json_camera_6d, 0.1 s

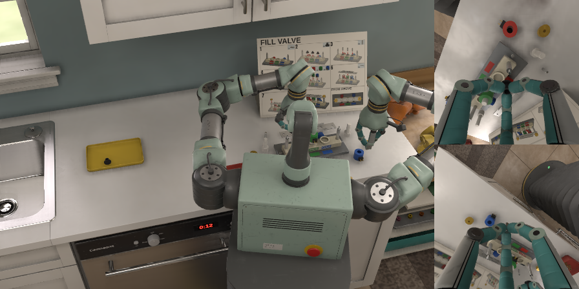R 494 -5 1698, 2 73 69, -94 25 -23, 3, tips 0 -9 146, 8 5 146, -9 4 146. L 260 -50 1790, 1 73 68, -98 -12 14, 8, tips 0 12 132, 11 -6 132, -10 -6 131. Base. Camera 1312, -2 -73 -69
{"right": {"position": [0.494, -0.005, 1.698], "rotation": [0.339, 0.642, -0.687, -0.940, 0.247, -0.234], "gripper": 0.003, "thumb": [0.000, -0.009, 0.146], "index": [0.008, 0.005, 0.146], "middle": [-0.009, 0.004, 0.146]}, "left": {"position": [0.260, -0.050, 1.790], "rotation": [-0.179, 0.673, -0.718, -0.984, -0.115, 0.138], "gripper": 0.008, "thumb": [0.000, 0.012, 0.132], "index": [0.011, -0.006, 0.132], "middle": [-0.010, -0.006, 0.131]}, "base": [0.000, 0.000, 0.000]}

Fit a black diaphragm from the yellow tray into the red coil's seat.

{"right": {"position": [0.493, -0.005, 1.698], "rotation": [0.340, 0.642, -0.687, -0.940, 0.247, -0.234], "gripper": 0.000, "thumb": [-0.001, -0.001, 0.142], "index": [-0.002, 0.000, 0.140], "middle": [0.001, -0.002, 0.141]}, "left": {"position": [0.290, -0.021, 1.819], "rotation": [-0.169, 0.674, -0.719, -0.985, -0.103, 0.135], "gripper": 0.000, "thumb": [0.000, 0.008, 0.130], "index": [0.005, -0.001, 0.128], "middle": [-0.005, -0.002, 0.128]}, "base": [0.000, 0.000, 0.000]}
